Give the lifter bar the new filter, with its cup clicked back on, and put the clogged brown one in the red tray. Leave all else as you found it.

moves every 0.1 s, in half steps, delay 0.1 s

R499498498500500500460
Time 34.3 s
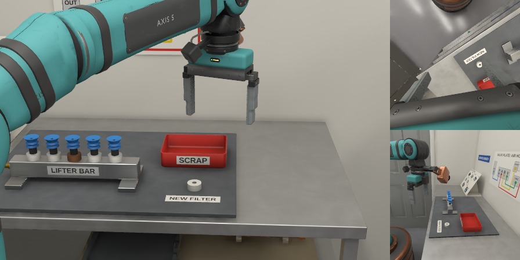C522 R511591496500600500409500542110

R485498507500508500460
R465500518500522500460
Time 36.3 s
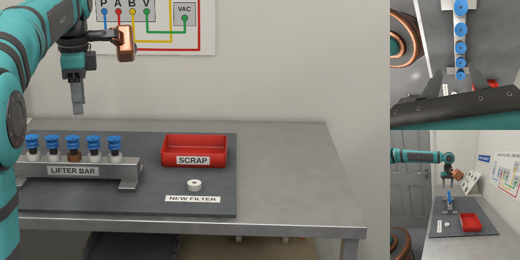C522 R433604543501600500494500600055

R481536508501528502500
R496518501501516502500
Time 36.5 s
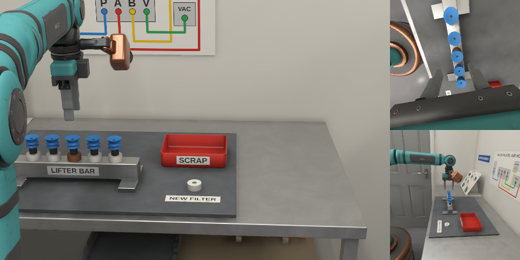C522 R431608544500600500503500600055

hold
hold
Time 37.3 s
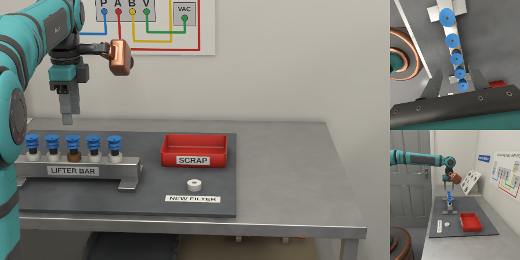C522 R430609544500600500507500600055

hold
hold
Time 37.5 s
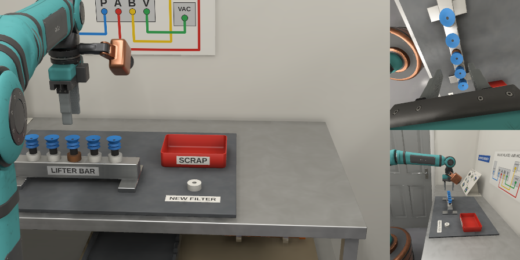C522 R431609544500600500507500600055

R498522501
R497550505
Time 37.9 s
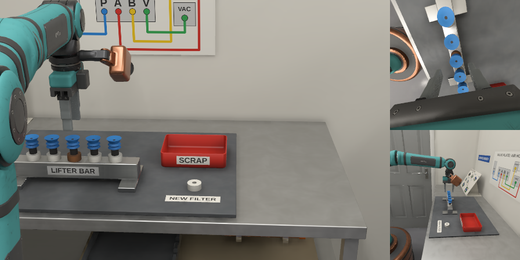C522 R430615545500600500507500600055

R498578501
R499560498
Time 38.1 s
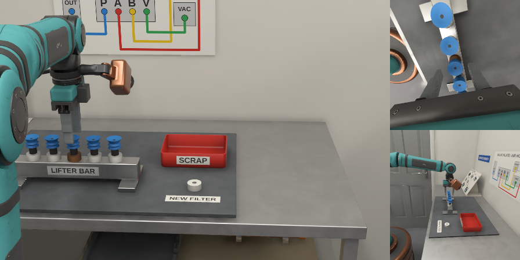C522 R430623545500600500507500600055

R500534497500500500500
hold
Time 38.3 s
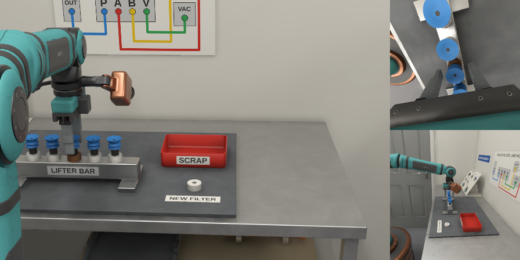C522 R430629545500600500508500600055

hold
hold
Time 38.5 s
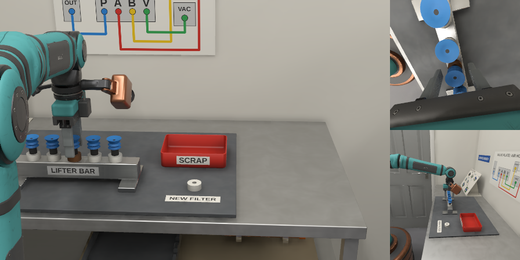C522 R430630545500600500508500600055

R500496497500500500460
R500496497500500500460
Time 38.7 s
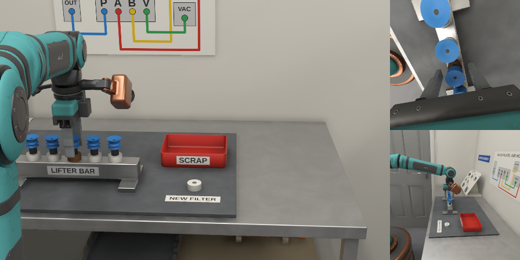C522 R430629545500600500508500600055

R500498497500500500460
R500498497500500500490
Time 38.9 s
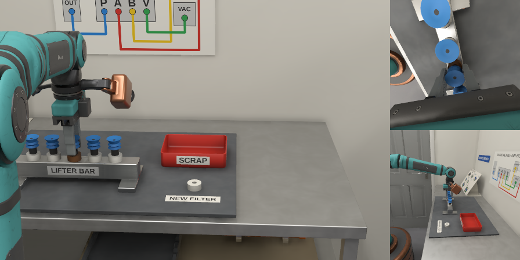C522 R430629545500600500508500600032

R500498497500500500490
R500498497500500500490
R500496497
R500486497
R500470497
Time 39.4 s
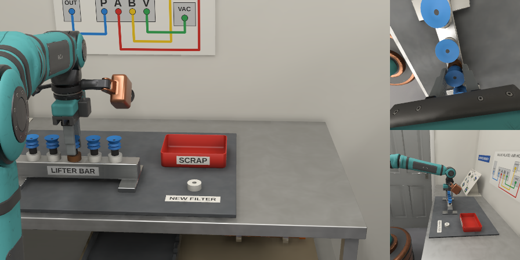C522 R430629545500600500508500600031

R500448500
R502432506
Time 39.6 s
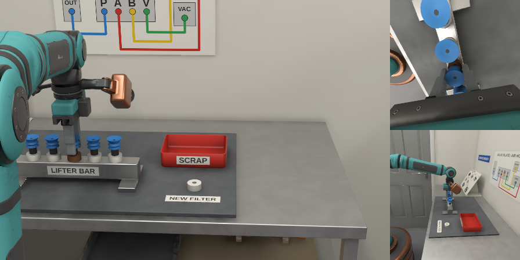C522 R430629545500600499508501600031

R503446526
R503490549
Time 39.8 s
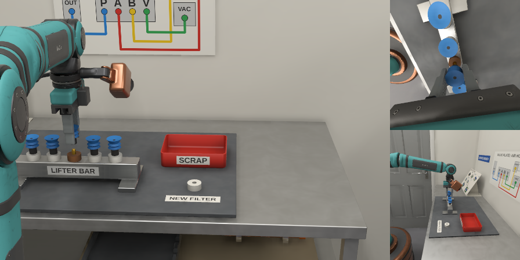C522 R430621546500600500508500600031

R505530576
R508550592
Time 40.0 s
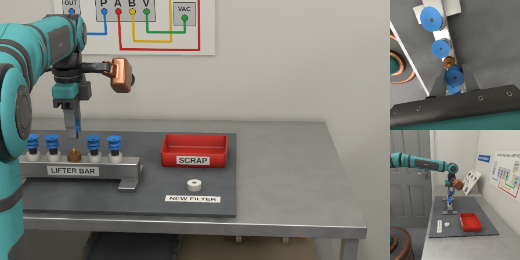C522 R430623553500600500507500600031

R509566601
R510576595
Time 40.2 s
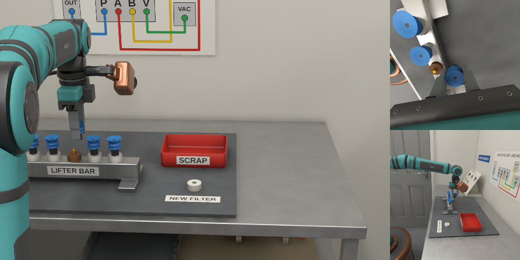C522 R431629563500600499507501600031

R507580569
R504580540
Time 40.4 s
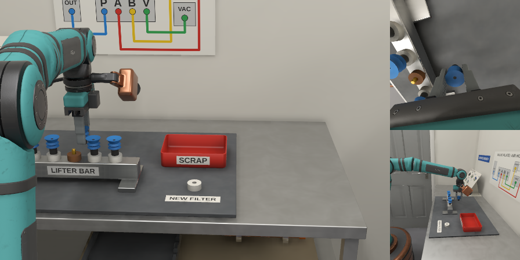C522 R431635569500600499507501600031

R503562516
R501542504
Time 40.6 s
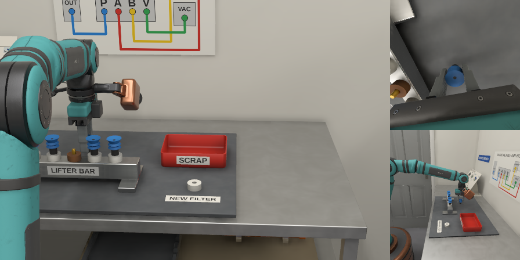C522 R431642572500600499507501600031

R502520499
hold
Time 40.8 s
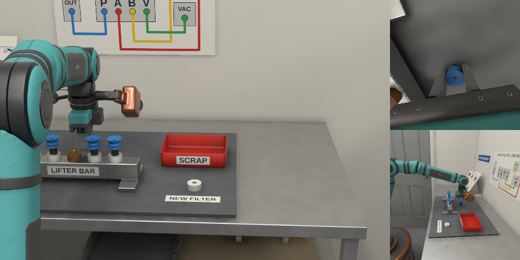C522 R431646573500600500508500600031

hold
R502498499
hold
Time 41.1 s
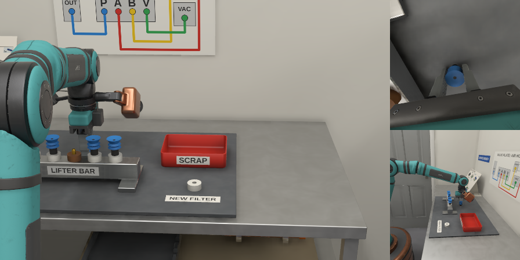C522 R431646573500600500508500600031

hold
R500498497
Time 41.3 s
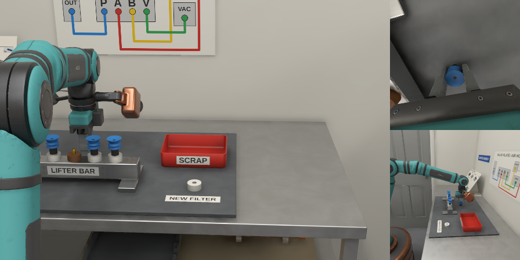C522 R431646573500600500508500600031

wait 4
R500496497500500500524
hold
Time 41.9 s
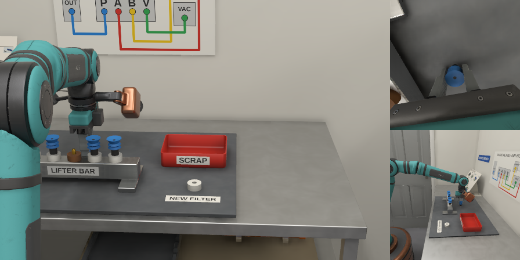C522 R431646573500600500508500600031

hold
hold
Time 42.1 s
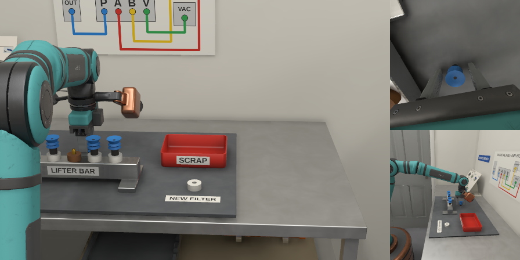C522 R431646573500600500508500600055

hold
R502484499
R502464496
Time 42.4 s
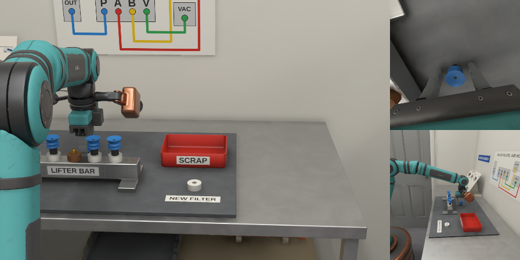C522 R431645573500600500508500600055

R501434492
R500410487
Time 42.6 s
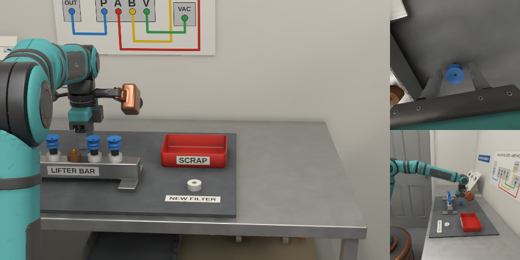C522 R432641573500600500508500600055

R499396473
R498396456
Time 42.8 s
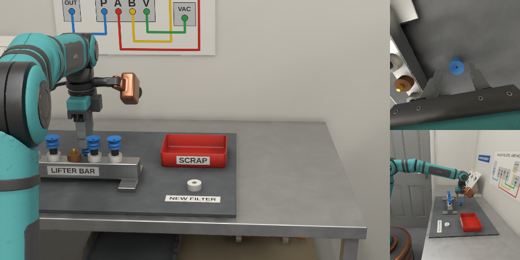C522 R431634572500600500508500600055

R496416431
R492444408
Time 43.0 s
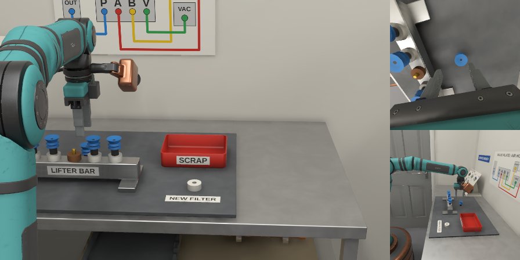C522 R431623566500600500508500600055

R492474398
R493490400
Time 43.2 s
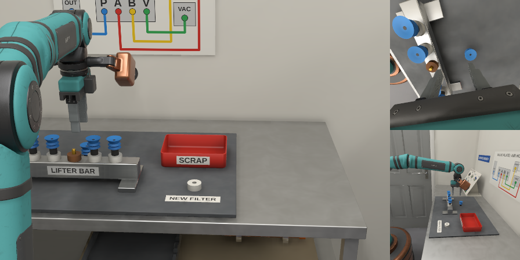C522 R430620557500600500508500600055

R495506421
R497520448
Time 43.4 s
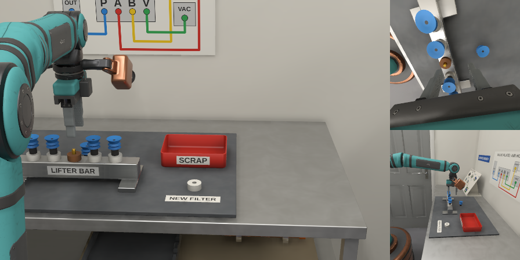C522 R430620550500600500508500600055

R499524473
hold
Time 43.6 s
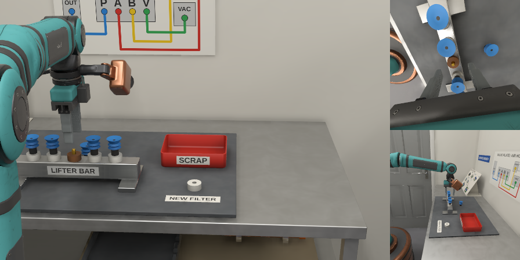C522 R429622546500600500508500600055

hold
hold
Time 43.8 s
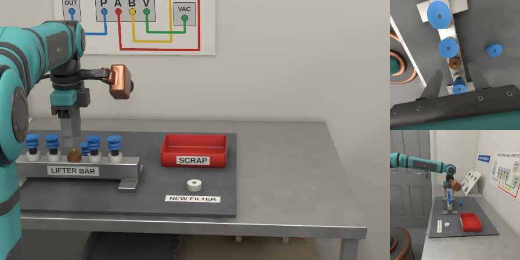C522 R429624545500600500508500600055

R500520497
R500542497
R500554497
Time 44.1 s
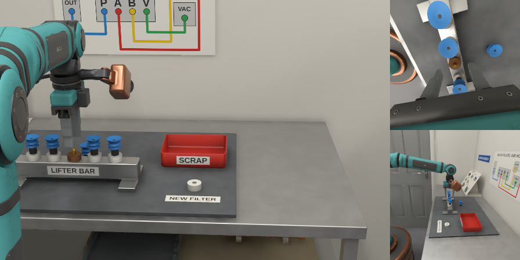C522 R429624545500600500508500600055

R500548497
R500528497
